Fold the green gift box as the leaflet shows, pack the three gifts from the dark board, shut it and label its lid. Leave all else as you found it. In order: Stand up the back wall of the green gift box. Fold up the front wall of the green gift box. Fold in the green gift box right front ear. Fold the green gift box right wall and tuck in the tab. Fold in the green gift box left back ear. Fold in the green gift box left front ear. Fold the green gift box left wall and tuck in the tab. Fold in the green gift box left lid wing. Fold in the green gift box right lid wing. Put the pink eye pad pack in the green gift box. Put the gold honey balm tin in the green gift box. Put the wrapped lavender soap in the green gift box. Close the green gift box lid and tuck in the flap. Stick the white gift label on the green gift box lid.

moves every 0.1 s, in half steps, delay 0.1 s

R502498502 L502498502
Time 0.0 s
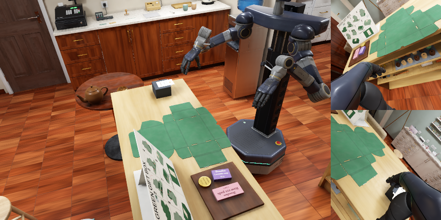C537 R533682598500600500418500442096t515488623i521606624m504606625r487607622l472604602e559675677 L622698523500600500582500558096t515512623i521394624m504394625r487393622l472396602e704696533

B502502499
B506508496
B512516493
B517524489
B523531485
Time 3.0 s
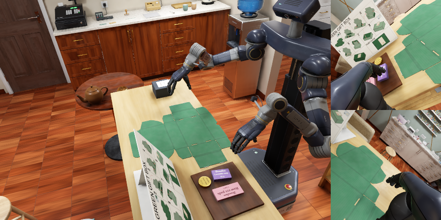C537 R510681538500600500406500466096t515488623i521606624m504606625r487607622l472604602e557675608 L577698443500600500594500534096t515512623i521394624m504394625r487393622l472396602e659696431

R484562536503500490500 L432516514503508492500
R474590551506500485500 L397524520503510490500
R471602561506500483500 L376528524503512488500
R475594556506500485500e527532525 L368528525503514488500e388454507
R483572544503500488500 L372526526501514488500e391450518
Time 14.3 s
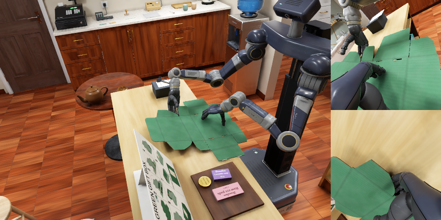C537 R501713532520521404466593513070t515504625i521589625m504589625r488590622l474586609e572702600 L557725521494600503579506439096t515513622i521394624m504393625r487393622l472396602e628702447

R536474506492482535500l500497501
R543474509491478543500l500497501
R547482509489474547500
R549490510486472549500i500496501
R549494510484470551500
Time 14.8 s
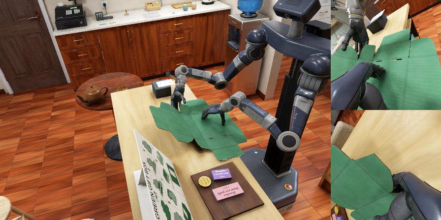C537 R511707534530523407433574497072t515504625i521591625m504590625r488590622l474583610e583711603 L557725521494600503579507439096t515511622i521394624m504393625r487393622l472396602e628702447

R549498510482470548500l500501500
R549504508480472548500i500494500m500498500
R549510508480474550500i500494500l500501499
R545512509480474552500l499505499e553524498
R543512513480474552500i499494500l498507498
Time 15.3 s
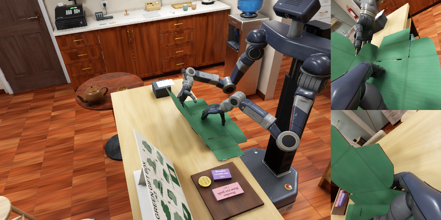C537 R524708537541526413411533468071t515504625i522591625m504590625r488590622l474584610e598719602 L557725521495600503579506439096t515512622i521394624m504393625r487393622l472396602e627702447

R537512514480476548500m500498500
R531514514481476544500i499494500l499503499 Lt501495501
R527516513483478540500
R523516511484480534500 Lm500501502
R521518510484480532500m499499500
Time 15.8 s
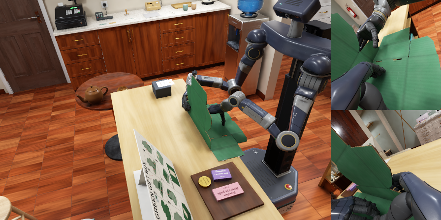C537 R532711541546531417415488448070t515504625i521589625m504589625r488590622l472591608e604722600 L557725521496600502579505439096t515511622i521394624m504393625r487393622l472396602e627702447

R519518508484480532500i500495501 Lt501496501
R515518508485482528500
R513516506487484525500m500499500
R510512503494490515500m500499500
Lm500501500
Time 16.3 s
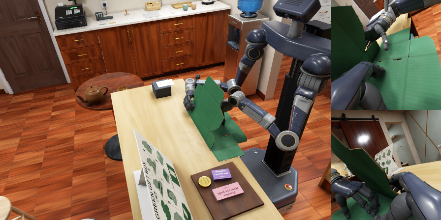C537 R536715543550533420431459440071t515504625i521591626m503589625r488590622l472591608e602721600 L557725521496600503579505439096t515512622i521394624m504394626r487393622l472396602e627702447

R500500498505502493500i500492500
R494492495510508479500m501499500
R487488490516516468500 Lt501495501
R481484488521522458500i499493500 Lm499501501
R478482485522524452500m500501500
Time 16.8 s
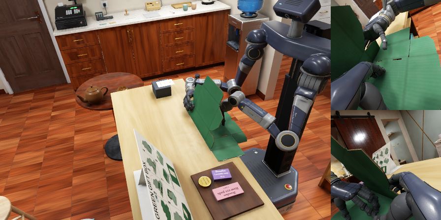C537 R534712542549532419421476443070t515504625i522589625m504589625r488590622l472591608e604721600 L557725521496600502579505439096t515512622i521394624m504394625r487393622l472396602e627702447

R476482485522526452500
R472486485522526452500i500498500
R470490484522524452500i500499500 Lt502496501m500501501
R469490486519520454500i500501500e466484514
R469490488515518459500e462482516
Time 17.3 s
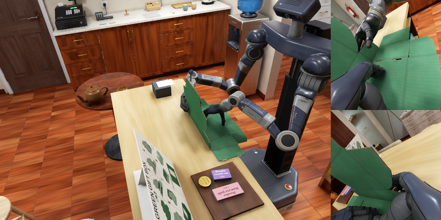C537 R526709538543527414410524463068t515504625i521585625m504590625r488590622l472591608e598719602 L557725521496600502579505439096t515512622i521394624m504393625r487393622l472396602e627702447

R471492493512518465500i500502500
R472492495512516467500
R470494495512516467500i500502500
R469498492512518467500i500502500
R471500493512520469500
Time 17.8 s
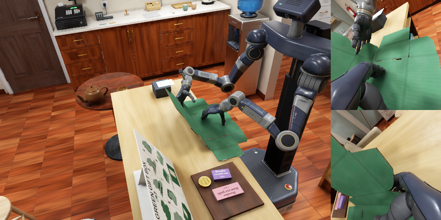C537 R518706535538523410420557481070t515504625i521588625m504590625r488590622l472592608e588714604 L557725521496600502579505439096t515512622i521394624m504393625r487393622l472396602e627702447

R472500495512520469500 Lm500501502
R472504497514518469500
R470508503516518468500
R471514507516516468500
R471518509514516467500
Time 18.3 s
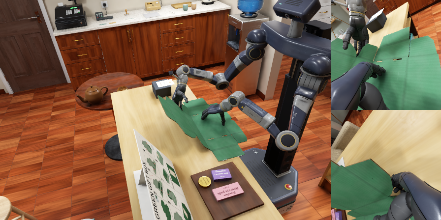C537 R509708535529524407439579502070t515504625i521589625m504590625r488590622l472592608e578707603 L557725521496600502579504439096t515512622i521394624m504394626r487393622l472396602e627702447

R475520507513514473500 Lm499501500
R481516508512510479500
R489510505508506487500
R496504502
hold
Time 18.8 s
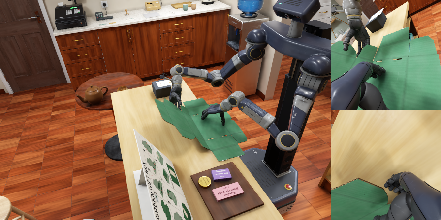C537 R504712537525527407457589515070t515504625i521589625m504590625r488590622l472592608e573703602 L557725521496600502579504439096t515512622i521394624m504394625r487393622l472396602e626702447

hold
hold
Lm500501501
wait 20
R502500504500500502500
R512500517496496514500
R526500533493492525500
R537498543490490531500e555538527
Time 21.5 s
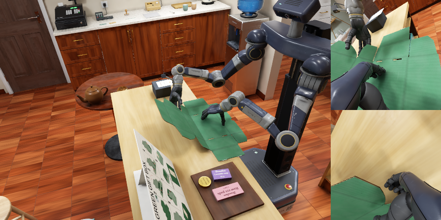C537 R506712539525528407451586513070t515504625i521589625m504590625r488590622l472592608e575705603 L557725521496600502579504439096t515512622i521394624m504394625r487393622l472396602e626702447

R542494541491492527500
R539488529494494515500
R536480516
R536476504
R539476496
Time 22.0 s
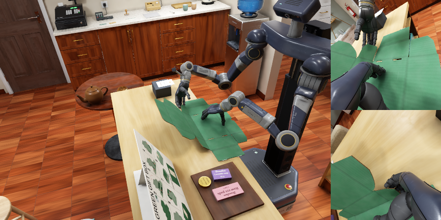C537 R517708547525527407437577506070t515504625i521589625m504590625r488590622l472592608e588713607 L557725521496600502579504439096t515512622i521394624m504394625r487393622l472396602e627701447

R538476488
R537480478500500498500m500499500 Lt502496501
R532486467503502494500
R525494461503502492500
R519502456501502488500
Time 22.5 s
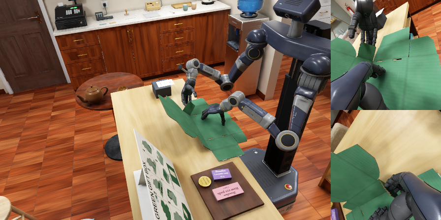C537 R526703541524528407439579508070t515504625i521589625m504590625r488590622l472592608e590715605 L557725521496600502579504439096t515512622i521394624m504394625r487393622l472396602e627701447

R515510457502502486500
R511518461504502486500 Lt503496501
R508522465504504486500
R503522470503504488500
R501522478503502492500
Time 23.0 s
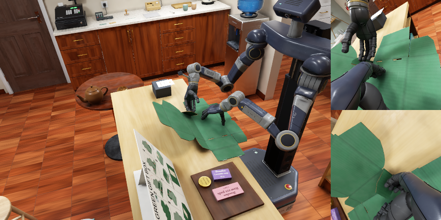C537 R529707532525527407449585511070t515504625i521589625m504589625r488590622l472592608e589715602 L557725521496600502579504439096t515512622i521394624m504394625r487393622l472396602e626701447

R499512488i501501500
R498502498500500498500
R495488509500502496500
R490474519500502496500i500501500e478484514
R480470534
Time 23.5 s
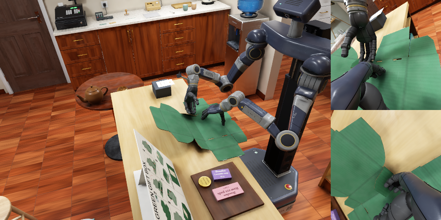C537 R527707531525527407453587513070t515504625i521589625m504589625r488590622l472592608e586713603 L557725521496600502579504439096t515512622i521394624m504394625r487393622l472396602e626701447

R475474545i500501500 L502520498t503496501
R479480546500498502500i500501500 L504506496500500498500
R485488543501496508500 L508488497
R500492536501490528500 L508472497
R518492534500484550500i500499500 L508462497t499501501
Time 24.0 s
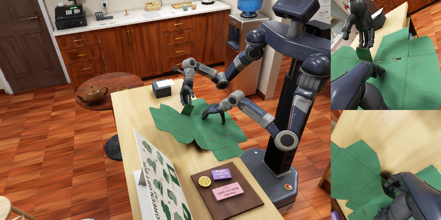C537 R523702543526530408445582512070t515504625i521590625m504589625r488590622l472592608e585711607 L558723520498600502579503439096t518508623i521394624m504394626r487393622l472396602e626700447

R527494529501480559500 L508474497t498503500m500500499
R526494521502480555500 Lt497503500m500499499
R515498510500488534500 L502500498500502500500t498502499
hold
L500500500500500500500t500501500
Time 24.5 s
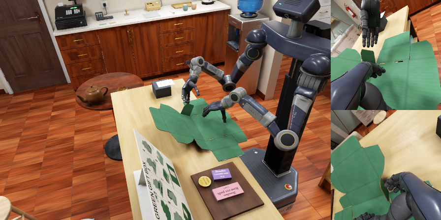C537 R527702548524541412417556504070t515504625i521589625m504589625r488590622l472592608e596717607 L558720520497600502579503438096t515512623i521394624m504394625r487393622l472396602e625699446

R502500500
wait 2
R504498500
hold
R504500500
hold
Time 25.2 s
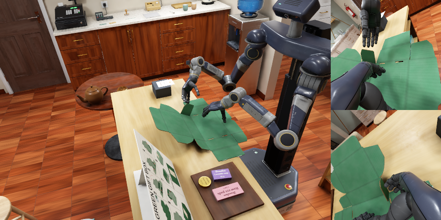C537 R527702548524541412417556504070t515504625i521589625m504589625r488590622l472592608e596717607 L558720520497600502579503438096t515512623i521394624m504394625r487393622l472396602e625699446

hold
hold
B496501501
B484504503
B469508505
B458512506
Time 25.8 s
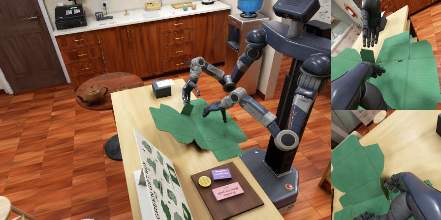C537 R529703548524540412418557503070t515504625i521589625m504589625r488590622l472592608e599717607 L560720520498600502579503439096t515512623i521394624m504394625r487393622l472396602e628699446

B453513507
B455512507
B465509506
B481505504
hold
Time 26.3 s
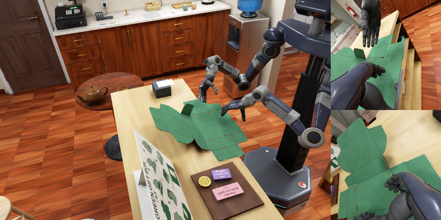C537 R555701547526541412417556501070t515504625i521589625m504589625r488590622l472592608e621717608 L587719520497600502580504441096t515512623i521394624m504394625r487393622l472396602e654699448

hold
hold
hold
hold
L508498501
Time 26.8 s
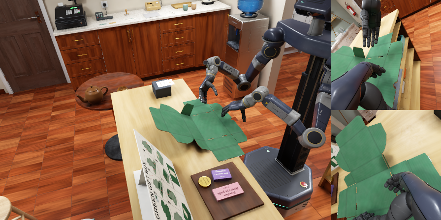C537 R554702546527541413418557501070t515504625i521589625m504589625r488590622l472592608e621717608 L586720519497600502581503441096t515512623i521394624m504394625r487393622l472396602e655699448

hold
hold
hold
hold
Le503512510
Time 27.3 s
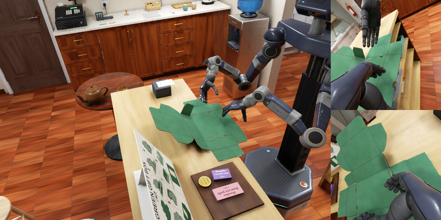C537 R555702546527541413417556501070t515504625i521589625m504589625r488590622l472592608e622717608 L587720519497600502581503441096t515512623i521394624m504394625r487393622l472396602e655699448

Le508532531
Le511542546
Le512542550
Le510538550
Le510534550
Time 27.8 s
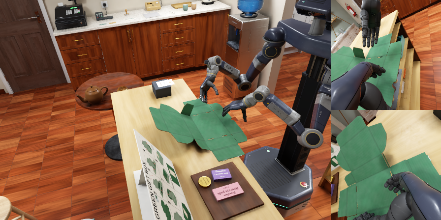C537 R555702547527541413417556501070t515504625i521589625m504589625r488590622l472592608e622717608 L587720519497600502581503441096t515512623i521394624m504394625r487393622l472396602e659709459

Le506522537
hold
hold
hold
R500498504503494512500 L507488493511504513500
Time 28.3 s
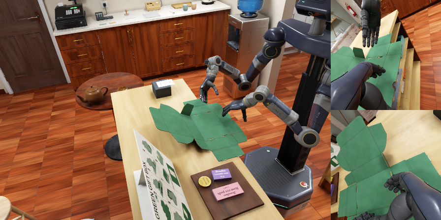C537 R555702547527541413417556501070t515504625i521589625m504589625r488590622l472592608e622717608 L587720519497600502581503441096t515512623i521394624m504394625r487393622l472396602e660712464

R497498508507486527500 L514478485521508527500
R497496510510480539500 L520476480530510538500
R495496511511474548500 L523476476537512545500
R494498513510470553500 L523482474541510549500
R492500513511466558500 L521490472542508551500
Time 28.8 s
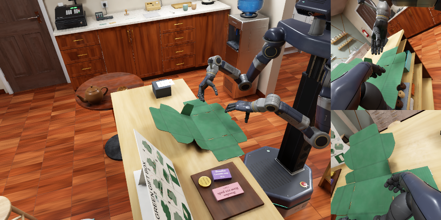C537 R553702549526556421405528488070t515504625i521589625m504589625r488590622l472592608e624718608 L590714516469591529569542440096t515512623i521394624m504393625r487393622l472396602e687724479

R495500511511464558500 L521510474542504551500
R495502509510464555500 L521534474542502551500
R497502506506466551500 L518552480543502549500
R500504502507466545500 L512562483541502547500
R500504496511462542500 L494556483534500538500
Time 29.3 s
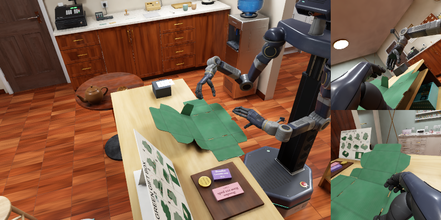C537 R551703552517572433409485461070t515504625i521589625m504589625r488590622l472592608e626718609 L593718511438554557539584463096t515512623i521394624m504393625r487393622l472396602e698724506

R499504490514460540500 L476540481525500527500
R498504486520456539500e461478520 L461520485513500514500
R496506483524452537500e449468522 L459504491
R492508479528448535500 L474498499
R493510477528448533500 L492498501
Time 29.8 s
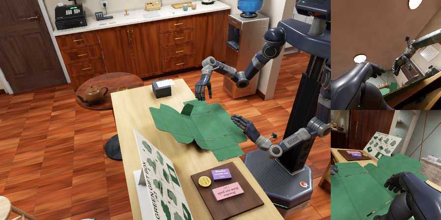C537 R549706550511589455447467422070t515504625i521589625m504589625r488590622l472592608e614711614 L584726507429527565520596482096t515512623i521394624m504393625r487393622l472396602e694725491

R491512475529448529500
R490516469529446526500
R488528450532442520500
R485538436532442516500
R487546440525452513500
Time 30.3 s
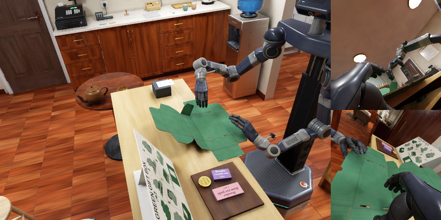C537 R545712541504599487502487401070t515504625i521589625m504589625r488590622l472592608e595697609 L584726507429528565520596481096t515512623i521394624m504393625r487393622l472396602e694725491

R489550452517468510500
R493550473507484505500
R495544491 L504494502
R496538502e504506500 L504480502498500500500
R498528502 L504462502496500498500
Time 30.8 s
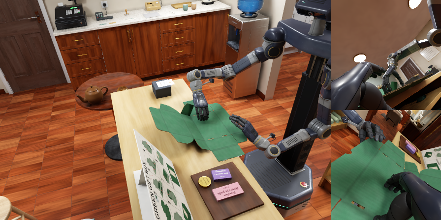C537 R542725533501600498523498403071t516503624i521589625m504589625r488590622l472592608e591694602 L584725507429528565520596481096t515512623i521394624m504393625r487393622l472396602e694725492

R500528504t499501500 L497452506493500491500
Rt499502500 L491450509488498484500
L483454512479492475500
Rt498503501 L474460515474486467500
Ri499500500m500501501 L470468517474484465500t498495501
